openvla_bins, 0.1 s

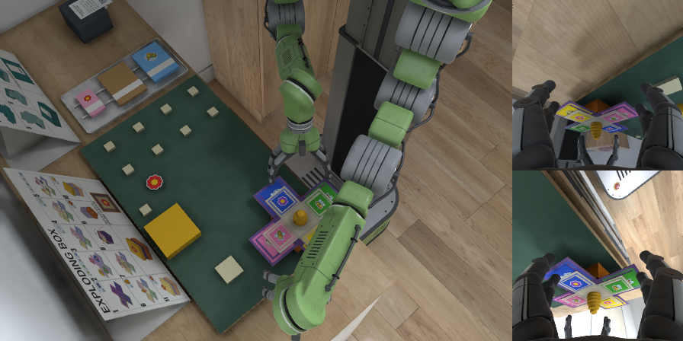R 108 5 1283, 5 72 69, 100 -8 2, 124, tips 18 -70 147, 18 70 146, -18 71 147, -18 -70 146. L 91 257 1148, 6 6 100, -100 -7 7, 124, tips 18 70 147, 18 -70 147, -18 -70 147, -18 70 147. Base. Camera 2085, -3 -46 -89

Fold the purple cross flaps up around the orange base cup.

130 124 131 123 132 136 252 128 128 128 128 128 128 128 128 128 128 128 128 129 124 132 128 128 128 251 128 128 128 128 128 128 128 128 128 128 128 128 128 128 128
